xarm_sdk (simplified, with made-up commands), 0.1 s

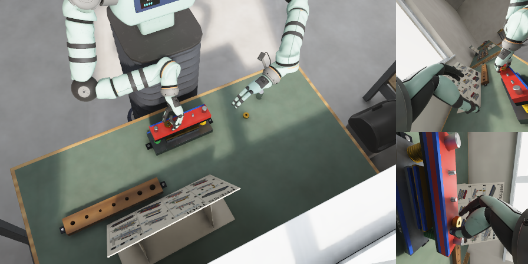R 374 -113 126, 20 -55 -81, 94 34 0, 21, tips 12 16 105, 13 62 105, 5 37 63. L 456 126 253, 0 -53 -85, -37 79 -49, 69, tips 13 2 105, 20 -80 105, 5 -81 105. Base. Camera 924 -313 1229, -39 23 -89, 44 90 4
right.set_servo_cartesian([373.9, -112.9, 126.3, 179.8, 35.7, 109.5])
right.set_gripper_position(221)
right.move_thumb(12.5, 15.7, 105.0)
right.move_index(12.8, 62.0, 105.4)
right.move_middle(5.1, 36.6, 62.8)
left.set_servo_cartesian([456.2, 125.7, 253.5, -150.0, -10.9, -161.4])
left.set_gripper_position(732)
left.move_thumb(12.6, 1.7, 104.7)
left.move_index(20.0, -80.0, 105.3)
left.move_middle(5.2, -80.6, 105.4)
base.move(0.0, 0.0, 0.0)

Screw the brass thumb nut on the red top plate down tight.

right.set_servo_cartesian([373.3, -113.8, 126.9, 180.3, 35.2, 114.4])
right.set_gripper_position(218)
right.move_thumb(12.2, 15.9, 105.0)
right.move_index(12.2, 61.9, 105.6)
right.move_middle(5.5, 36.1, 62.0)
left.set_servo_cartesian([456.0, 125.6, 253.5, -150.1, -10.9, -161.4])
left.set_gripper_position(731)
left.move_thumb(12.4, 2.6, 104.9)
left.move_index(20.0, -81.0, 105.4)
left.move_middle(5.1, -80.4, 105.4)
base.move(0.0, 0.1, 0.0)
